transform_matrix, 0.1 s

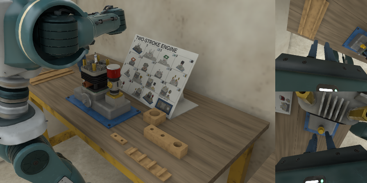R 345 178 156, 6 -11 -99, -86 -50 1, 26. L 315 471 261, 0 -1 -100, 23 -97 1, 22. Base. Camera -237 -821 619, 61 65 -46, 73 -69 0
right matrix: 0.499 -0.865 0.056 0.345 -0.857 -0.502 -0.113 0.178 0.126 0.009 -0.992 0.156; gripper: 0.026
left matrix: 0.974 0.225 0.005 0.315 0.225 -0.974 -0.011 0.471 0.002 0.012 -1.000 0.261; gripper: 0.022
base: 0.000 0.000 0.000

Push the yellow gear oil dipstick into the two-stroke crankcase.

right matrix: 0.499 -0.865 0.054 0.341 -0.857 -0.502 -0.114 0.175 0.126 0.011 -0.992 0.210
left matrix: 0.974 0.225 0.005 0.315 0.225 -0.974 -0.011 0.471 0.003 0.012 -1.000 0.261
